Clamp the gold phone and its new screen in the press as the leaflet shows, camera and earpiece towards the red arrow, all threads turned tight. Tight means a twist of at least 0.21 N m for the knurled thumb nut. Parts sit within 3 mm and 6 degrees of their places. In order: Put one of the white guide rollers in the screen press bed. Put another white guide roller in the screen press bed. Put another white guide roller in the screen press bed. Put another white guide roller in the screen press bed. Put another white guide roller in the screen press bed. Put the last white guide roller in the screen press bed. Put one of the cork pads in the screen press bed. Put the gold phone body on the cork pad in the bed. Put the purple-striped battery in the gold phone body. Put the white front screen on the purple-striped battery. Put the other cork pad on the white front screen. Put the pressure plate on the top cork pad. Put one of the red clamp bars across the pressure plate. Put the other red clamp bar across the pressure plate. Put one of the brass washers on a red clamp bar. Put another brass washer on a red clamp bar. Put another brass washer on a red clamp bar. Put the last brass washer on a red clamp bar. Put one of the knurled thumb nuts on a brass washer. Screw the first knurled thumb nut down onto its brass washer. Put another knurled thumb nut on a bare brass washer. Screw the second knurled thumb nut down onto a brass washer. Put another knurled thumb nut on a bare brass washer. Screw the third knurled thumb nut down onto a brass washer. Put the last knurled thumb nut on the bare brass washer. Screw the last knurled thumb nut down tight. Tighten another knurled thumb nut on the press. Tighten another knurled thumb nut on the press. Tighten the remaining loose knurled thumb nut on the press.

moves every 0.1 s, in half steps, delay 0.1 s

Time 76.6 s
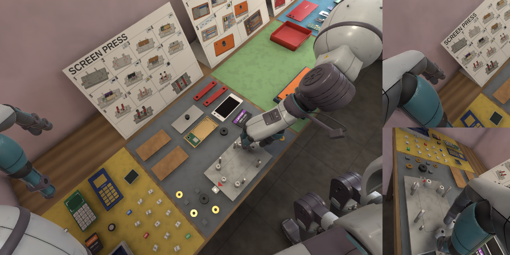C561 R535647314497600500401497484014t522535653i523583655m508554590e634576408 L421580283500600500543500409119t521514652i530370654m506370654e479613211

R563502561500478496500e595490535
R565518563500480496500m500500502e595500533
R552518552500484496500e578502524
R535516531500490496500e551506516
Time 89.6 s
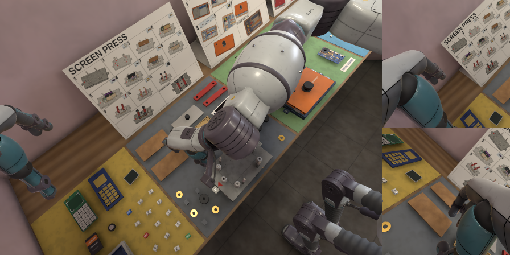C561 R481643305498600500414499550034t523521639i523595640m509554593e576585384 L421580283500600500543500410119t521514652i530370654m506370654e496558174

R505500514500502500500 L501502518 B500500506
R503500508500502500500 L501500510 B500500504
hold
hold
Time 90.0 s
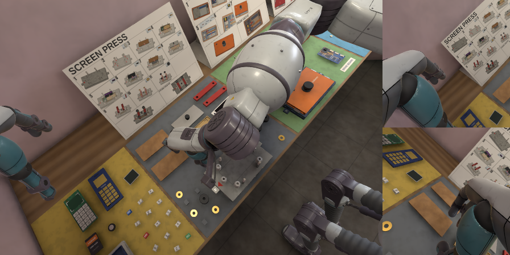C561 R481643304499600500413499550034t523521639i523595640m509554593e575584384 L421580283500600500543500410119t521514652i530370654m506370654e497555173

hold
R488500499500514500500
R474502498500528498500
R448522496500536498500
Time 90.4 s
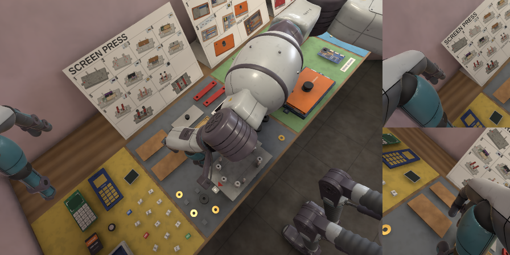C561 R480643304499600499417499555034t523521639i523595640m509554593e574584383 L421580283500600500543500410119t521514652i530370654m506370654e497555173

R425542494502536498500e450520426
R429546496502530500500
R448534496502522500500
R474516500
